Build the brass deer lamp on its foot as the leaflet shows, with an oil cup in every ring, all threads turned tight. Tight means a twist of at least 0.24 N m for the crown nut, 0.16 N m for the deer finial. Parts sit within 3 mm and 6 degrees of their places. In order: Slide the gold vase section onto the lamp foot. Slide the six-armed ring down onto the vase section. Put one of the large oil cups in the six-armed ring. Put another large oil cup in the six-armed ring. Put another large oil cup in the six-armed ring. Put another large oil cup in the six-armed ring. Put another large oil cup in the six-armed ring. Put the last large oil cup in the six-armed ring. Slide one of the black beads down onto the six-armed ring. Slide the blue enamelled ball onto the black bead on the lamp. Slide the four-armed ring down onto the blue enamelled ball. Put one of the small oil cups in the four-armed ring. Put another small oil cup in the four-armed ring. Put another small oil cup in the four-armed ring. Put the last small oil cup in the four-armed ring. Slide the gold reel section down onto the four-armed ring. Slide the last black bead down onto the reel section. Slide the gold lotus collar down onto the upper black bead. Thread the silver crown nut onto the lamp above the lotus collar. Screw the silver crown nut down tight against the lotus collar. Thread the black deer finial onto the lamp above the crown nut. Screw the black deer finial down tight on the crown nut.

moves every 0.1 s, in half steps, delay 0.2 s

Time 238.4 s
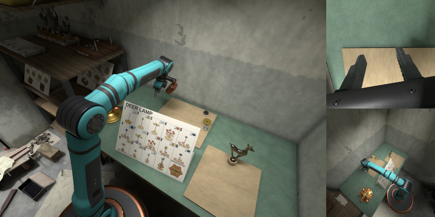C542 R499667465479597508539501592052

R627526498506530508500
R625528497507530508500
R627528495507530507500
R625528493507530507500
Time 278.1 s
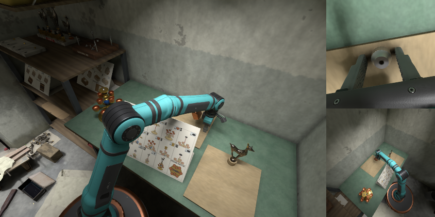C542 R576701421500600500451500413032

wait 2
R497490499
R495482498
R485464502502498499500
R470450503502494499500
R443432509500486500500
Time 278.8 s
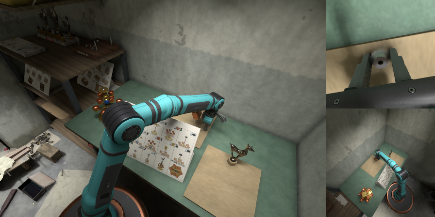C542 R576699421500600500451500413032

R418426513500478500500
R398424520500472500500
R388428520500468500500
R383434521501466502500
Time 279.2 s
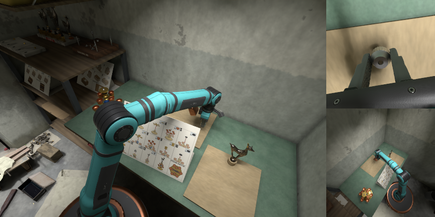C542 R565689423500600500459500409032

R380438521501464502500
R379442521501462502500
R378444522500460500500
R376448521500458500500
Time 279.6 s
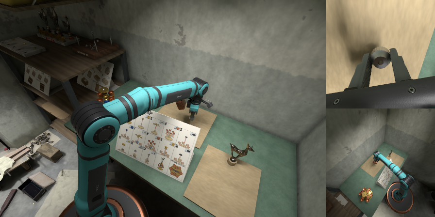C542 R545678426500600500479500402032

R376448522500456500500
R373452522500456502500
R374454523500456502500
R374454524500456502500
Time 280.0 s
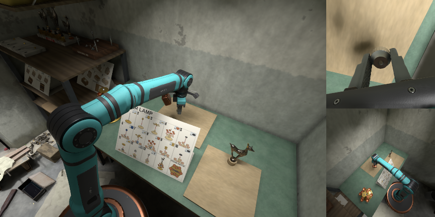C542 R524669430501600500504500400032

R374456522500454502500
R373456522500454502500
R373458524500454500500
R372460524500454500500
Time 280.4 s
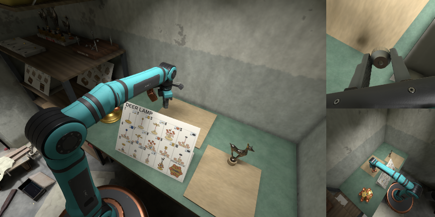C542 R502661435500600500531500405032

R371462524500454500500
R372462523501454503500
R372462524501456503500
R371462525500456503500
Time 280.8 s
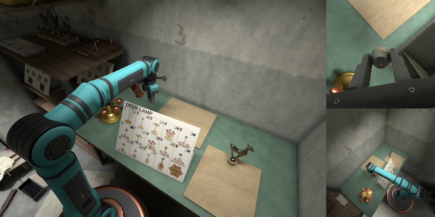C542 R480655439501600500556499417032

R370464524502456501500
R369466524500458500500
R370468524500460500500
R371470524500462503500
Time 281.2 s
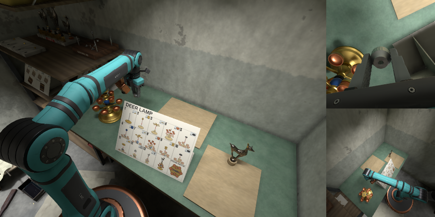C542 R458649443500600500576500435032

R371472523500462503500
R371474524501464502500
R371478523501468502500
R382484521501474502500
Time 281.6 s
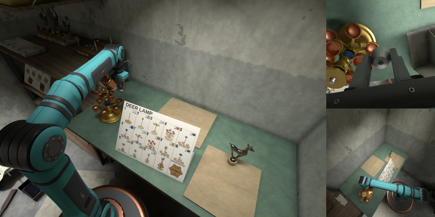C542 R435644447500600500589500454032

R399492519501480502500
R427500515501486502500
R451508511
R476506503
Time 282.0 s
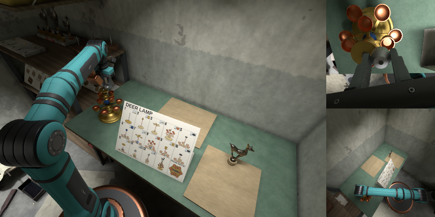C542 R416642451501600500595500469032

hold
hold
hold
hold
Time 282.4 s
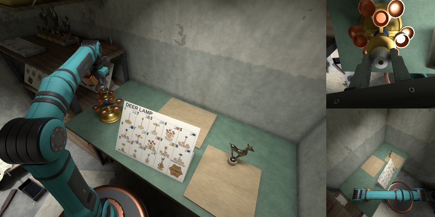C542 R411643452500600500596500471032

hold
hold
R502498499
R504498499
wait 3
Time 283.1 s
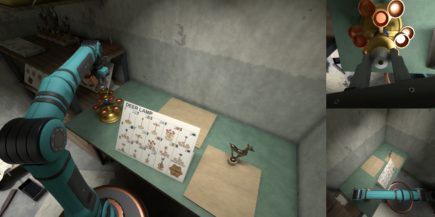C542 R411643452500600500596500471032

hold
R499502498
R499506498
R499510498
R502510499
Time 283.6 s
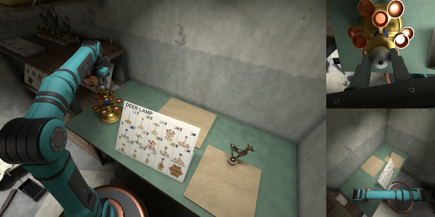C542 R411644452500600500596500471032

R501510497
R501508497
R501496497
hold
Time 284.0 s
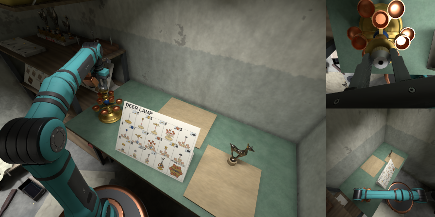C542 R411646452500600500596500470032

hold
hold
hold
hold
R499498498
R499502498
R501506497
hold
R499498498
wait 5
R501498497500546500500
R501498497500590500500
R501498497500626500500
R501498497498632501500
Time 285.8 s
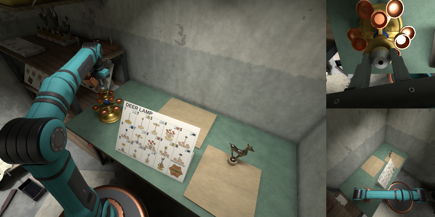C542 R411646452500600500587500450032

R500498497498634501500
R500498497500634500500
R499498497500634500500
R500498498500634500500
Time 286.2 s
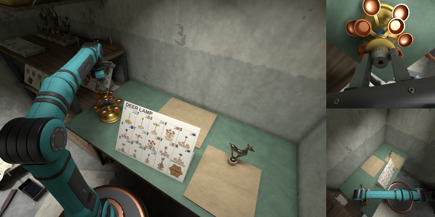C542 R411646452500600500523500403032

R500498498500634500500
R500498498500634500500
R499498498500634500500
R499498498500634500500
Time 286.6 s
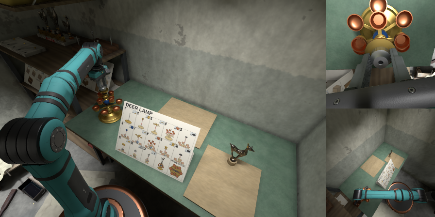C542 R411646452500600500445500416032

R500498500500634500500
R500498500500634500500
R500498500502634501500
R500498500502634500500
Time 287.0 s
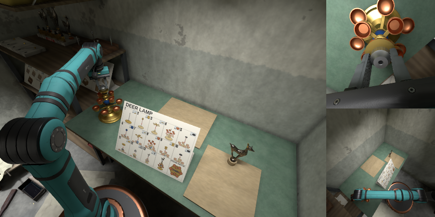C542 R411646452500600499402500483032

R500498500502632500500
R500498500500632500500
R500498500500634500500
R500498500500634500500
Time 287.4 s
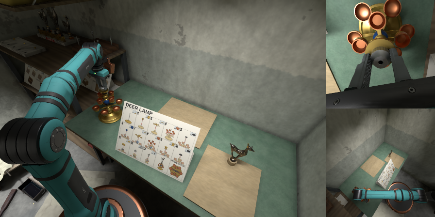C542 R411646452500600500420500559032

R500498500500634500500
R500498500500634500500
R502496501500634500500
R502496500500634500500
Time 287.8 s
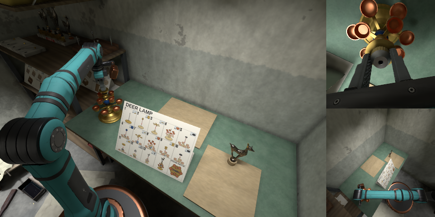C542 R411646452500600500488500599032

R502494500500634500500
R502494499500634500500
R502492499500634500500
R502492499500626500500
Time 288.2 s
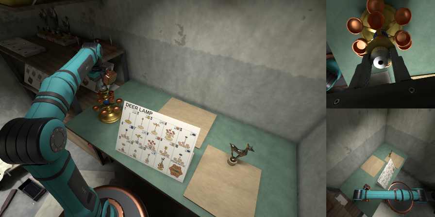C542 R411646452500600500556500583032

R501490498500588500500
R501490498500544500500
hold
R501490498500502500500
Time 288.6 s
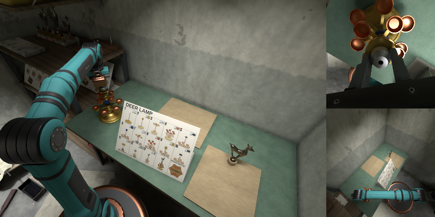C542 R411646452500600500596500528032

hold
hold
R501496498
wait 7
R501496498500500500510
R501498498
hold
hold
hold
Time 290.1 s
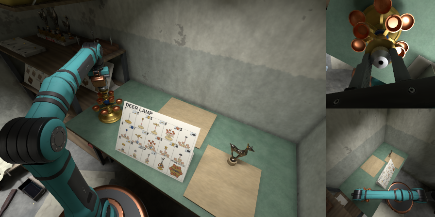C542 R411646452500600500596500527033

hold
hold
R501496498500472500500
R501494498502430501500
R501494498502390501500
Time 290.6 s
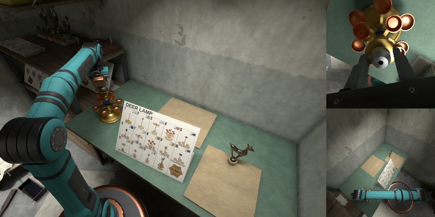C542 R411646452500600500596500527042

R502496496500372500500
R501500496500366500500
R500500497500364500500
R501500497500364500500
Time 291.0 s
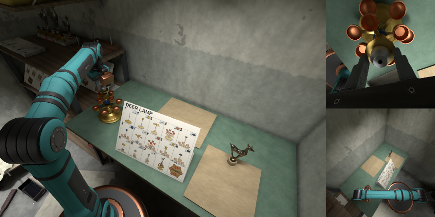C542 R411646452500600500553500585042

R501498497502364499500
R502498498502364500500
R500498498502364500500
R501498498500364500500
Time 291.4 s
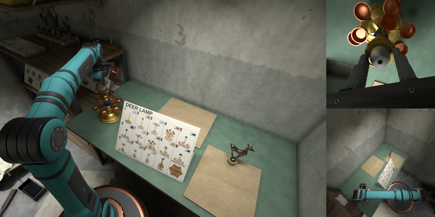C542 R411646452500600500473500596042

R499498497500364500500
R500498497500364500500
R500496497500364500500
R501498497500364500500
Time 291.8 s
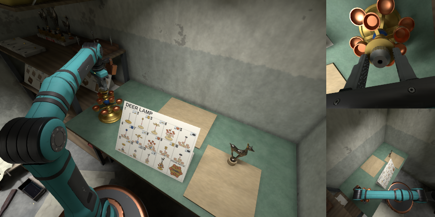C542 R411646452500600500411500545042

R501498498500364500500
R502498498500364502500
R502496498502364502500
R501496498502364501500
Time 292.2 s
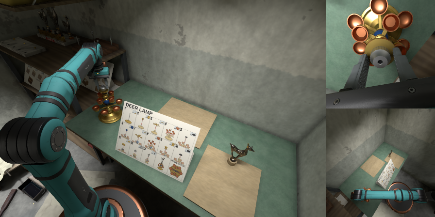C542 R411646452500600500407500464042

R499498497500364500500
R500498497500364500500
R502498499500364500500
R502498499500364500500
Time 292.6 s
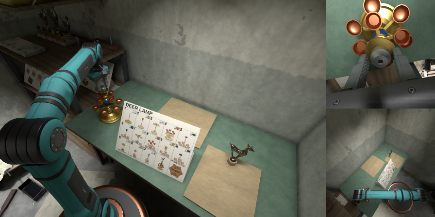C542 R411646452500600500463500407042

R500498498500364500500
R500498498500364500500
R500498498500364500500
R502496496500364500500
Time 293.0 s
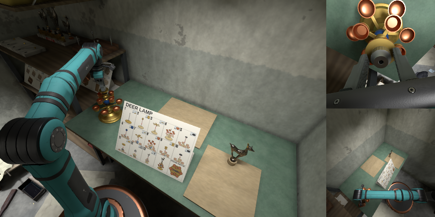C542 R411646452500600500544500410042

R500498497500364500500
R500498497500388500500
R501498497499432498500
hold
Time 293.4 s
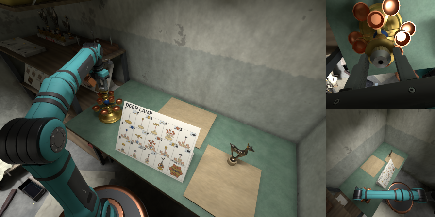C542 R411646452499600500595501469042

hold
R500498498500500500478
hold
hold
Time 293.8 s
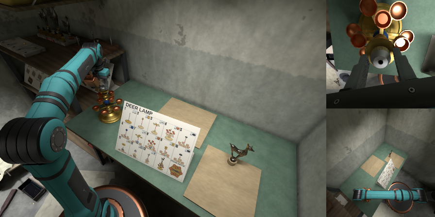C542 R411646452500600500598500481034

hold
R500498498500526500500
R500498498500570500500
R500498498500610500500
R501498497500630500500
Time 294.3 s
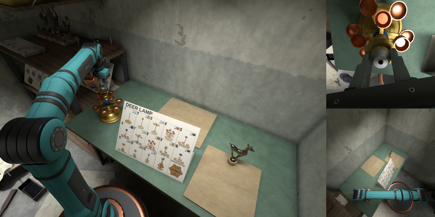C542 R411646452500600500596500473032

R501498497500636500500
R501498499500636500500
R501498498500636500500
R501498498500636500500
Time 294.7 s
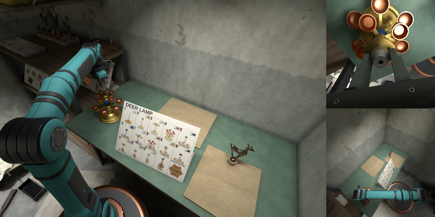C542 R411646452500600500550500414032

R500498498500636500500
R500498498500636500500
R500498498500636500500
R499498498500636500500
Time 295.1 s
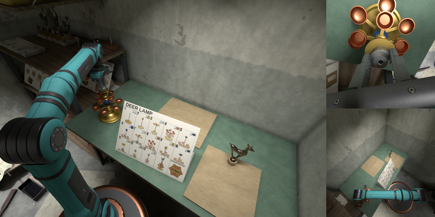C542 R411646452500600500470500404032

R502498499500636500500
R501498499500636500500
R501498498500636500500
R501498498500636500500
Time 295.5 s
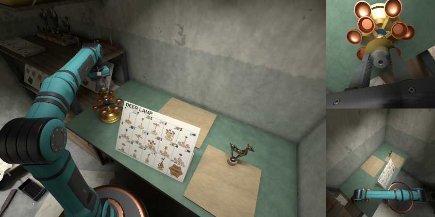C542 R411646452500600500410500457032

R500498498500636500500
R500498498500636500500
R499498498500636500500
R502498499500636500500
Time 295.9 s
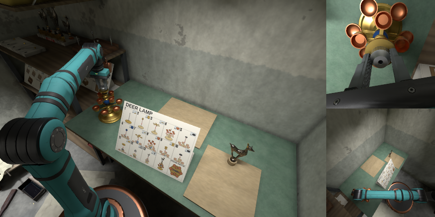C542 R411646452500600500407500538032

R502498499500636500500
R501498498500638500500
R501498498500638500500
R500498498500636500500
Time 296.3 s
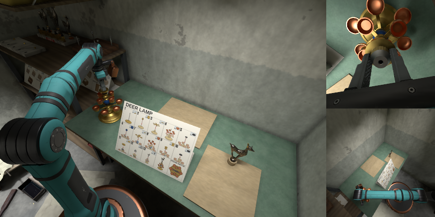C542 R411646452500600500465500594032

R500498498500636500500
R500498498500636500500
R501498497500636500500
R502498499500636500500
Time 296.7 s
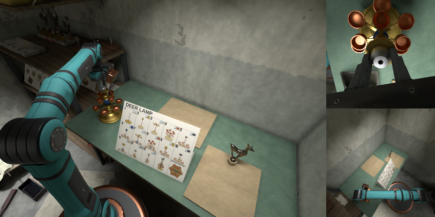C542 R411646452500600500546500589032

R501498499500612500500
R501498498500568500500
hold
hold
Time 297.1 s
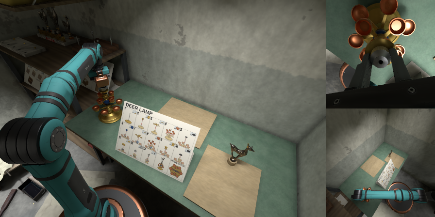C542 R411646452500600500595500533032

hold
R501498498500500500510
hold
hold
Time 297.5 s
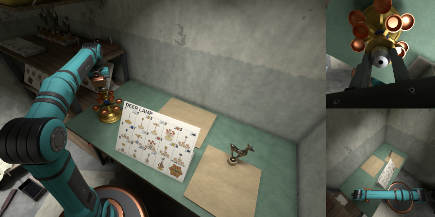C542 R411646452500600500596500527032

hold
R501496498500492500500
R501496498500454500500
R501496498500410500500
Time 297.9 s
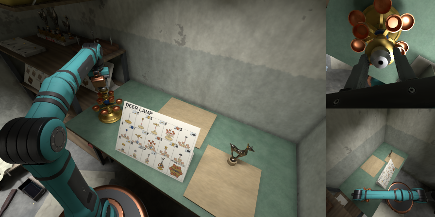C542 R411646452500600500596500528042

R501498498502376501500
R499498497502366501500
R500498497500364500500
R500498497500364500500
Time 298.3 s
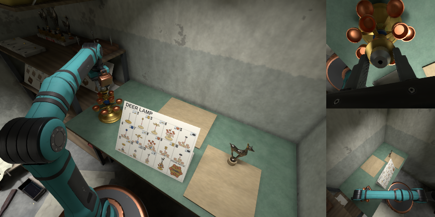C542 R411646452500600500569500572042

R501498497500364500500
R501498498500364500500
R500496498502364500500
R500498498502364500500
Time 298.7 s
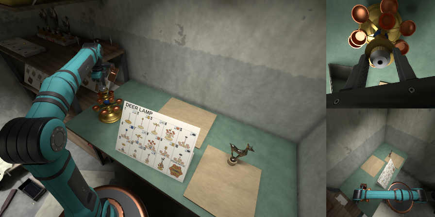C542 R411646452500600500483500599042

R501498498502364501500
R502498497500364500500
R500496497500364500500
R501496497500364500500
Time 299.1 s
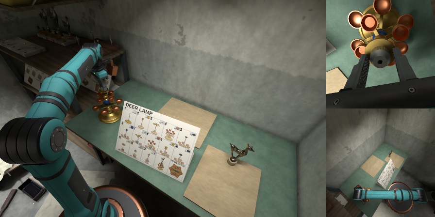C542 R411646452500600500416500554042

R501498497500364500500
R502498498502364500500
R500498498502364500500
R501496498500364500500
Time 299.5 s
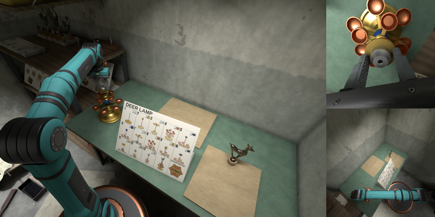C542 R411646452500600500401500484042

R501498498500364500500
R501498498499364502500
R500498497498364501500
R501498497500364500500
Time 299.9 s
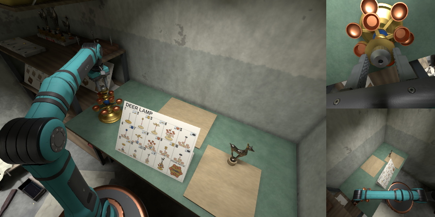C542 R411646452500600500445500417042

R499498498500364500500
R500498498500364500500
R500498498500364500500
R501498498500364500500
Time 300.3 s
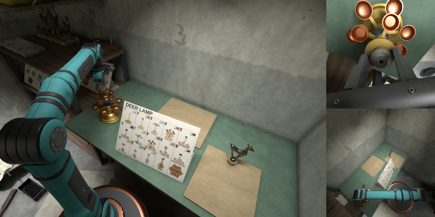C542 R411646452500600500534500406042

R502496497500364500500
R500496497500372500500
R501498497500410500500
R499498498500454500500
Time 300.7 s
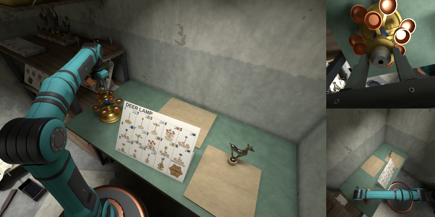C542 R411646452500600500592500461042

hold
R502498498500498500479
R502498498
hold
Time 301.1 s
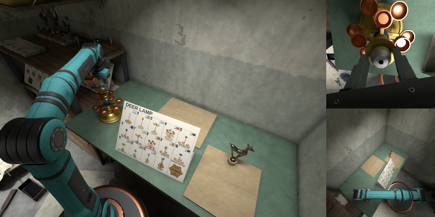C542 R411646452500600500598500481042

hold
R500498498500508500500
R500498498500546500500
R500498498500592500500
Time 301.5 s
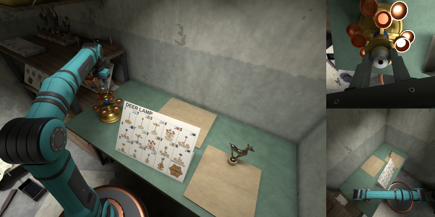C542 R411646452500600500598500481032

R501498498500624500500
R501498497500634500500
R500498497500636500500
R500498497500636500500
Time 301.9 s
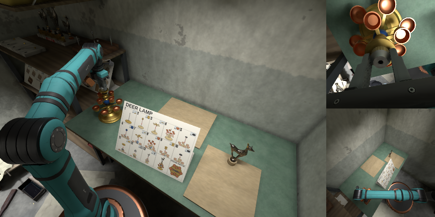C542 R411646452500600500567500426032

R501498498500636500500
R501498498500636500500
R500498498500636500500
R500498498500636500500
